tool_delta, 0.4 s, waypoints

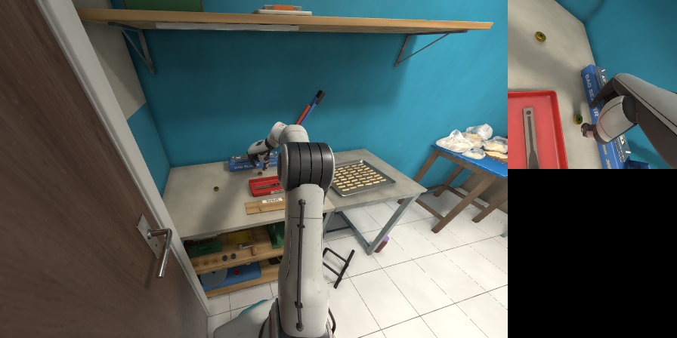R 31 561 795, 14 96 23, -84 0 54, 25, tips 21 34 176, 22 99 178, 9 62 105, -14 57 94, -30 55 85. Camera 1423, 0 59 81, 100 0 0

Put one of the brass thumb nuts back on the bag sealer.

R506497517500500500501t500499500i500500500m500500500r500500500l500500500
